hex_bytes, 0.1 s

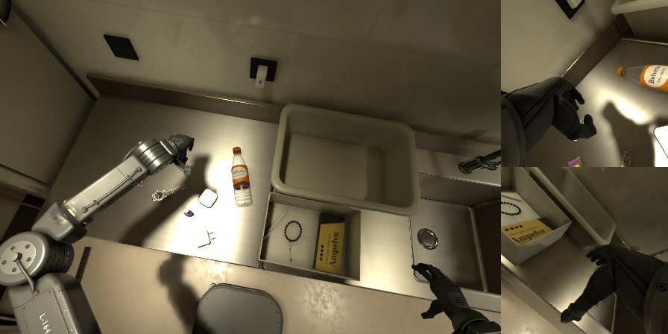R 475 683 -60, 0 100 0, 8 0 100, 81, tips 13 -18 100, 18 96 101, 4 96 102, -11 96 99, -24 94 81. L -168 705 328, 1 100 0, -29 0 -96, 13, tips 14 -21 90, 14 -57 92, 5 -36 62, -8 -34 56, -18 -33 50. Base. Camera 1666, 4 92 38, 100 -5 0

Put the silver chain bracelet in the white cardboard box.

8008008008008008000008008008008008008008008008008008008008008008006C479983D7FC7F673ED5A800800800800800800800800800800800800800800800800800800
